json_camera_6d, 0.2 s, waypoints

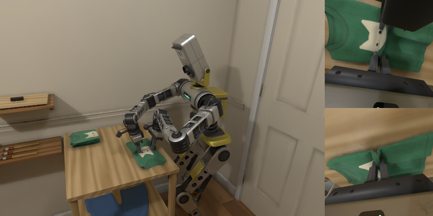R -135 243 1246, 16 89 43, -41 -34 85, 8. L -62 232 1277, -27 93 24, -41 -34 85, 7. Base. Camera 1488, 2 -93 -36
{"right": {"position": [-0.135, 0.243, 1.246], "rotation": [-0.898, 0.316, -0.307, -0.409, -0.340, 0.847], "gripper": 0.008}, "left": {"position": [-0.062, 0.232, 1.277], "rotation": [-0.870, -0.132, -0.476, -0.411, -0.338, 0.846], "gripper": 0.007}, "base": [0.000, 0.000, 0.000]}

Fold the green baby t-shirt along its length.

{"right": {"position": [-0.134, 0.232, 1.242], "rotation": [-0.898, 0.316, -0.307, -0.408, -0.340, 0.847], "gripper": 0.008}, "left": {"position": [-0.062, 0.222, 1.273], "rotation": [-0.869, -0.132, -0.477, -0.412, -0.339, 0.846], "gripper": 0.004}, "base": [0.000, 0.000, 0.000]}
